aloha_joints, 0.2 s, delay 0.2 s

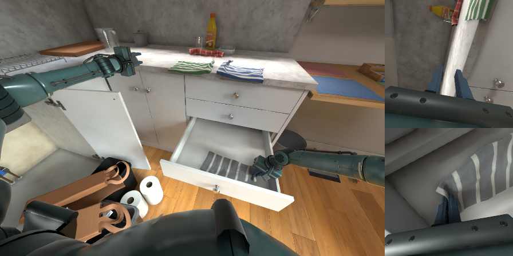R joints 78 38 -124 74 102 -34 -130, 507 -233 516, 12 23 -97, 31 92 26, 3. L joints 98 56 -102 66 27 -4 -22, 744 422 973, 99 -10 -8, -8 2 -100, 26. Torso joints 207. Base. Head 12 42. Camera 111 17 1142, 73 15 -67, 21 -98 0
[1.708, 0.975, -1.778, 1.156, 0.477, -0.072, -0.378, 0.24, 1.365, 0.657, -2.169, 1.300, 1.783, -0.598, -2.270, 0.03, 0.207, 0.000, 0.000, 0.000, 0.209, 0.733]

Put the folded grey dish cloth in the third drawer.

[1.708, 0.975, -1.778, 1.156, 0.477, -0.072, -0.378, 0.24, 1.369, 0.669, -2.173, 1.295, 1.782, -0.620, -2.253, 0.00, 0.207, 0.000, 0.000, 0.000, 0.211, 0.733]
